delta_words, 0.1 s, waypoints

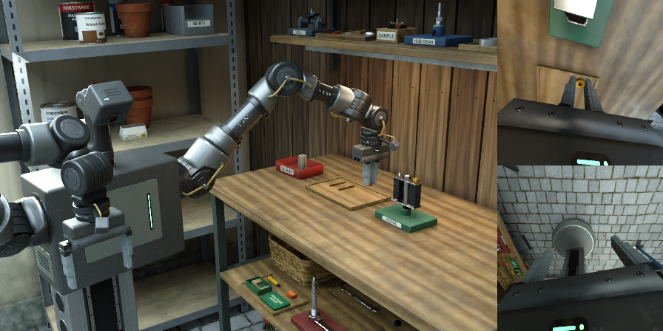R -317 523 973, 0 100 0, -76 0 -65, 110. L 362 581 1618, 0 100 0, -87 0 -49, 16. Base. Camera 679, -1 30 95, 100 4 0

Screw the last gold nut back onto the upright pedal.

R left 1 L right 46 up 69 near 47 tipaway 0 close 16 B500500500
